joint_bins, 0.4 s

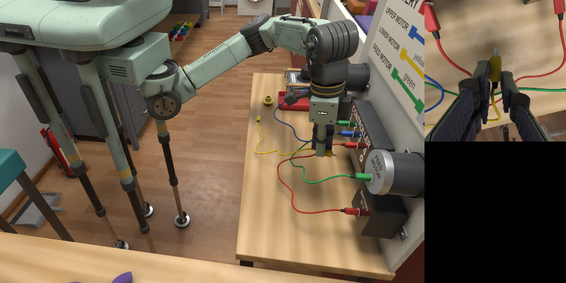R joints -39 116 73 94 -111 -99 -56, 720 -118 165, 14 -1 -99, -8 -100 0, 12. Torso joints 573. Base. Camera 658 -647 598, -29 70 -65, 94 35 -4

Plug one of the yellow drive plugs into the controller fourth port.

141 119 139 104 146 121 98 0 129 128 128 128
